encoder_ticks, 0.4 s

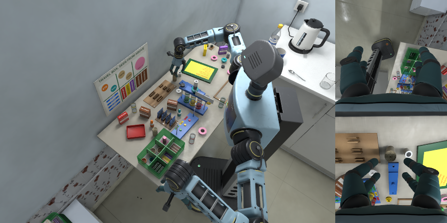R joints 94 89 -108 103 -93 76 -45, 397 -461 98, 0 0 -100, -51 -86 0, 52, tips 19 -34 131, 19 34 131, -19 34 131, -19 -34 131. L joints 113 96 -85 122 -75 115 10, 322 399 319, 0 -1 -100, 94 -34 0, 112, tips 19 66 131, 19 -66 131, -19 -66 131, -19 66 131. Torso joints 819. Base. Camera 335 632 1190, 6 -57 -82, -99 -13 1
3116,3057,814,3221,987,2908,1541,52,19,-34,131,19,34,131,-19,34,131,-19,-34,131,3337,3136,1084,3438,1191,3355,2158,112,19,66,131,19,-66,131,-19,-66,131,-19,66,131,819,0,0,2048

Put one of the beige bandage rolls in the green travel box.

3086,3035,796,3202,982,2863,1549,41,19,-29,131,19,29,131,-19,29,131,-19,-29,131,3336,3135,1084,3437,1191,3355,2158,112,19,66,131,19,-66,131,-19,-66,131,-19,66,131,819,0,0,2048
